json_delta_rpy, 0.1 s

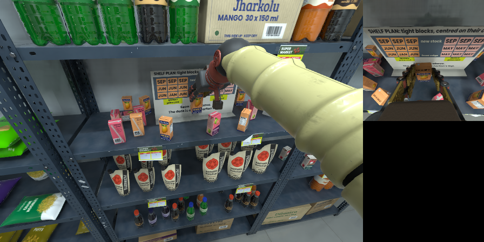R 604 10 168, 78 3 -62, 5 -100 2, 45. Base. Head -10 32. Camera 62 176 396, 83 -15 -53, -17 -98 0

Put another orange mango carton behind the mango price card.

{"arm": {"position": {"x": 2.4, "y": 22.8, "z": -6.0}, "rotation": {"roll": 0.2, "pitch": 0.7, "yaw": -0.4}, "grip": 0.27}}
